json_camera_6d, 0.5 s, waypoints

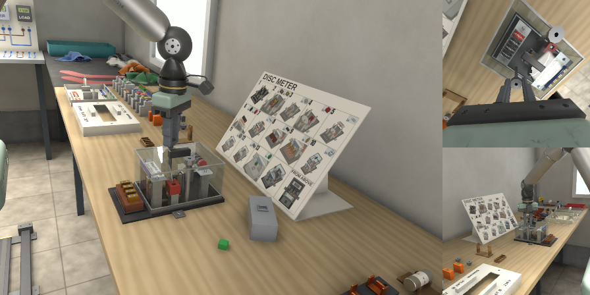R -124 -20 781, -10 92 38, -35 33 -88, 23. Base. Camera 414, 10 -92 -38
{"arm": {"position": [-0.124, -0.020, 0.781], "rotation": [0.933, 0.217, -0.285, -0.345, 0.327, -0.880], "gripper": 0.023}, "base": [0.000, 0.000, 0.000]}

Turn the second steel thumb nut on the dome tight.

{"arm": {"position": [-0.124, -0.020, 0.781], "rotation": [0.179, 0.390, -0.903, -0.979, -0.021, -0.203], "gripper": 0.015}, "base": [0.000, 0.000, 0.000]}
